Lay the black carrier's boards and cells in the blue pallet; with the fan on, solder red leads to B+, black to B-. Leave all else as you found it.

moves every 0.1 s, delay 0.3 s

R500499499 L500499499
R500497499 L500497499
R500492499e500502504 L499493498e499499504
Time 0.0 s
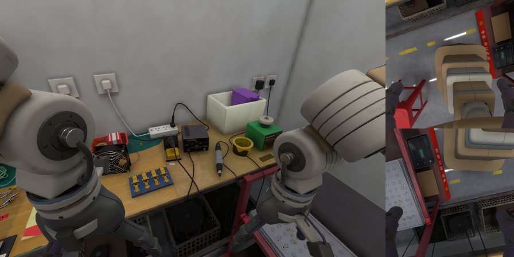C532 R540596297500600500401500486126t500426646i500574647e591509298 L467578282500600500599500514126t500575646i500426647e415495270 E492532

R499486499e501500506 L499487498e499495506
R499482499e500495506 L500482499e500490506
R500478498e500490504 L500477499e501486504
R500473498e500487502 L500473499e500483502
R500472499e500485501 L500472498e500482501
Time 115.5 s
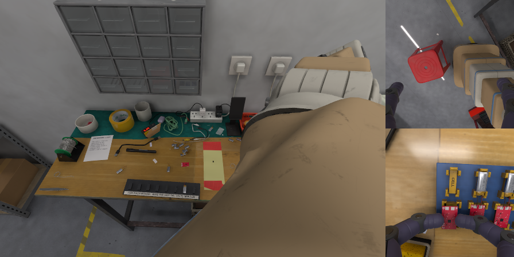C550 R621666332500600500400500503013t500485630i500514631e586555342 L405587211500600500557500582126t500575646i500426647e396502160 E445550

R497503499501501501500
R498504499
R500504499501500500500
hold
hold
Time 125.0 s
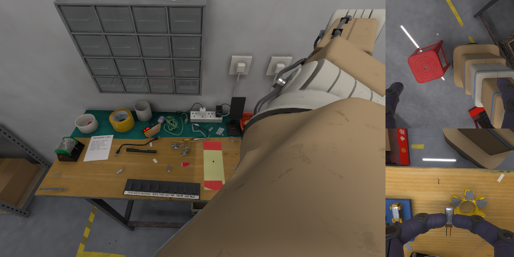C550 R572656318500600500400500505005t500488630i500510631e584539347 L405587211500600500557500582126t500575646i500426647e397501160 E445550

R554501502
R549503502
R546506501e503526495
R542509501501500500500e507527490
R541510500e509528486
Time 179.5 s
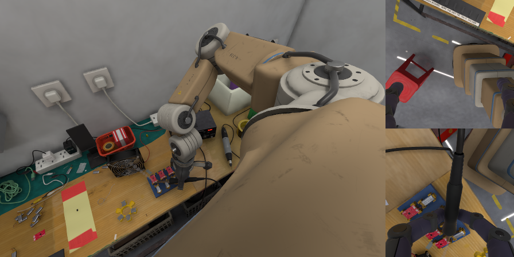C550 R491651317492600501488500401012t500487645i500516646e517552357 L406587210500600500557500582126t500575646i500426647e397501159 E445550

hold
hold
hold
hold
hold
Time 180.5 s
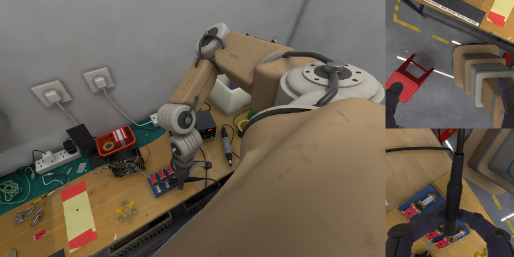C550 R491651317492600501488500401012t500487645i500516646e517552357 L406587210500600500557500582126t500575646i500426647e397501159 E445550

R504498502
R504502501
hold
hold
hold
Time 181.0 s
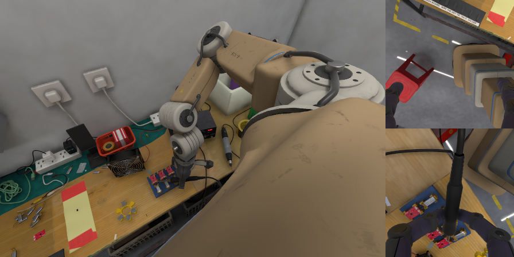C550 R492650318492600501488500401012t500487645i500516646e519551358 L406587210500600500557500582126t500575646i500426647e397501159 E445550

hold
R501499500
hold
hold
hold
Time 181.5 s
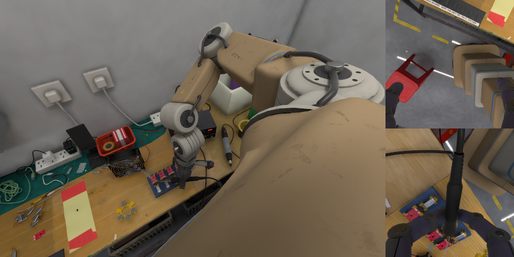C550 R493651318492600501488500401012t500487645i500516646e519552358 L406587210500600500557500582126t500575646i500426647e397501159 E445550

hold
hold
hold
hold
hold
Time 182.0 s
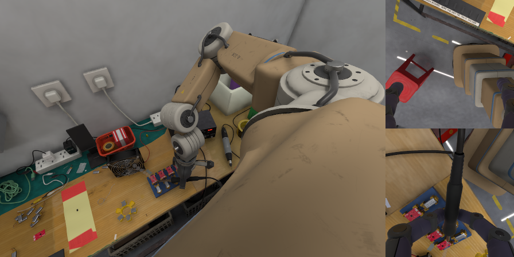C550 R493651318492600501488500401012t500487645i500516646e519552358 L406587210500600500557500582126t500575646i500426647e397501159 E445550

hold
hold
hold
hold
R500490497500504500500
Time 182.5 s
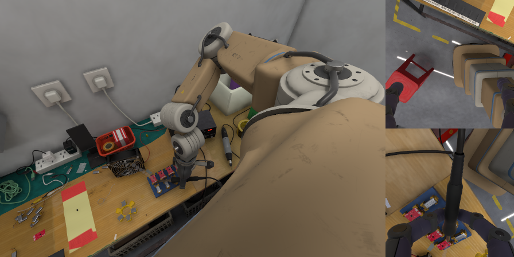C550 R493651318492600501488500401012t500487645i500516646e519552358 L406587210500600500557500582126t500575646i500426647e397501159 E445550

R501482495500508500500
R504480499500514501500
R507483505501519501500
R509489511501521501500e509490504
R510495516500522501500e516491504
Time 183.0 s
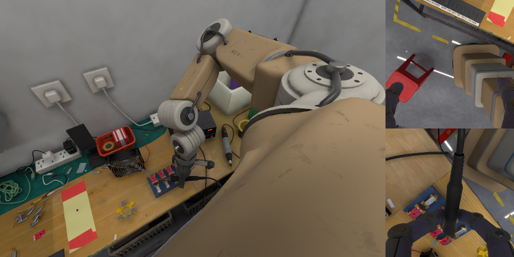C550 R493646317492600501479500402012t500487645i500516646e518550358 L406587210500600500557500582126t500575646i500426647e397501159 E445550

R510500518500523501500e519495504
R508502518501523501500e517499504
R507503518501522501500
R505503519501522501500
R505503522501520500500
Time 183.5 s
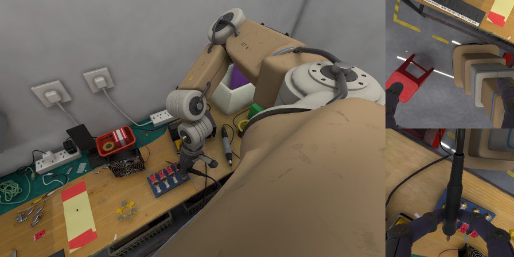C550 R497643324491599506442500419012t500487645i500516646e525545360 L406587210500600500557500582126t500575646i500426647e397502159 E445550

R507503524501517500500
R509504525501511501500
R511505524501505501500
R509508514501502500500
R505510503
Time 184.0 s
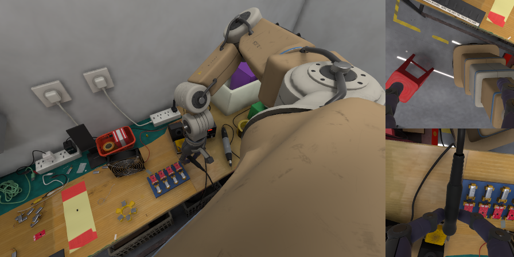C550 R501646337493599510417500445012t500487645i500516646e535545362 L406587210500600500557500582126t500575646i500426647e397502159 E445550

R503507495
R504503492e503509499
R506501490e504508499
R507499490e501503500
R504498493
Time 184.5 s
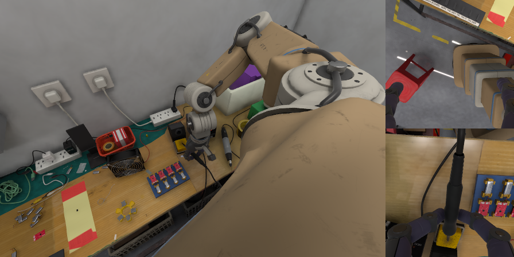C550 R504651341494599511415500448012t500487645i500516646e541547361 L406587210500600500557500582126t500575646i500426647e397502159 E445550

hold
hold
hold
hold
hold
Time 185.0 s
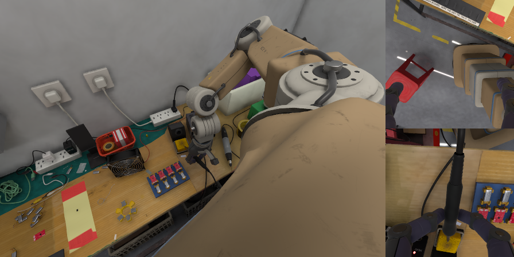C550 R506651338493599512415500448012t500487645i500516646e542549361 L406587210500600500557500582126t500575646i500426647e397502159 E445550

hold
R501489493
R501480486
R496480477499499500500
R489484468499498500500
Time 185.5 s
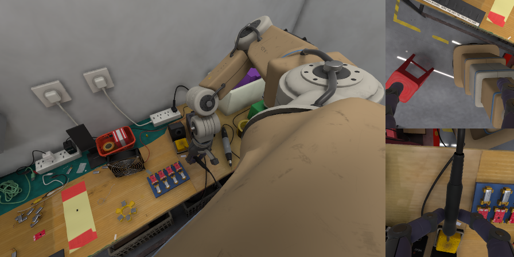C550 R506650338493599511415500448012t500487645i500516646e542549361 L406587210500600500557500582126t500575646i500426647e397502159 E445550

R482489462500495499500
R476493459499493499500e429503483
R471495460499492499500
R468497463499491498500e438496474
R464499468498490498500e450491473
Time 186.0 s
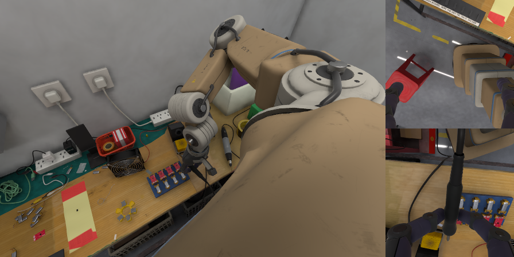C550 R500642322493599510418500443012t500487645i500516646e526549360 L406587210500600500557500582126t500575646i500426647e397501159 E445550

R459500472498490499500e461492476
R458500475498491499500e469497476
R456500476498491499500e472498475
R457502477499490499500
R458504478499490500500
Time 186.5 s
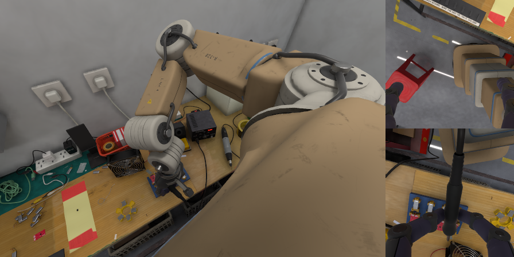C550 R480642305494600507429501430012t500487645i500516646e495547347 L406587210500600500557500582126t500575646i500426647e398501160 E445550

R462507480498492500500
R466509482499493500500
R466512482
R467513481500498501500
R473512483
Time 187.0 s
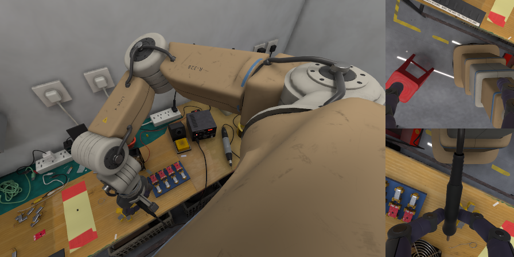C550 R458645293496600504441501419012t500487645i500516646e482548333 L406587210500600500557500582126t500575646i500426647e398501160 E445550

R480509488
R490505494
hold
hold
Rt500529484i500454465
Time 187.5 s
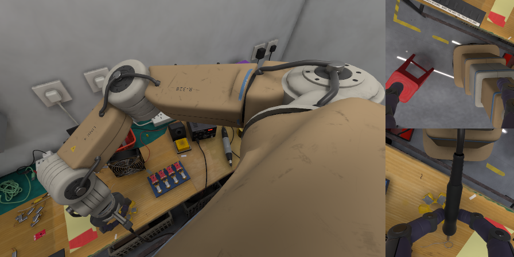C550 R443652285496600503444501417012t500487645i500516646e475553318 L406587211500600500557500582126t500575646i500426647e398501160 E445550

hold
hold
hold
R502499501
hold
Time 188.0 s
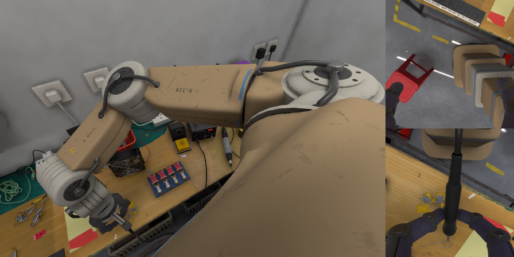C550 R442652285495600503444500417012t500487645i500515645e474553317 L406587211500600500557500582126t500575646i500426647e398501160 E445550

hold
hold
Rt500531482i500456467
R501499501
R498500504i500457469
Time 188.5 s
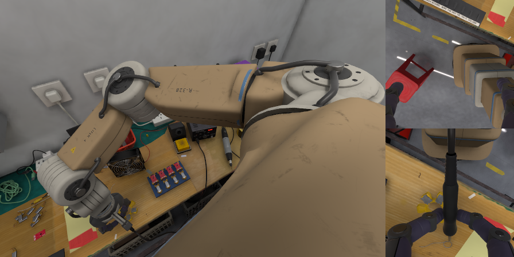C550 R443652285495600504444500417012t500486646i500515644e474553317 L406587211500600500557500582126t500575646i500426647e398501160 E445550

R494502508
R494504508
R496504506
R499504503
R501504500
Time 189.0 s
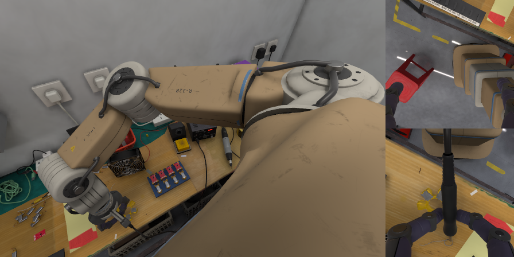C550 R440653287495600504444500417012t500486646i500514644e474554318 L406587211500600500557500582126t500575646i500426647e398501160 E445550

R503502499
R503500499
R503499499
hold
hold
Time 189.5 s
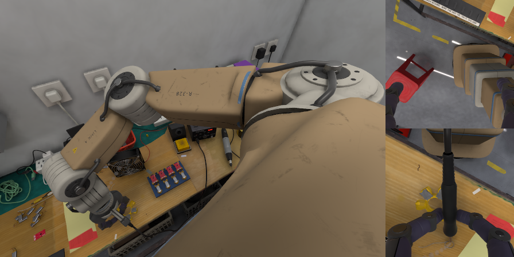C550 R440656288495600504444500417012t500486646i500514644e475555317 L406587211500600500557500582126t500575646i500426647e398501160 E445550

R502498500t500532481i500457470
hold
R502498500
hold
R502499500
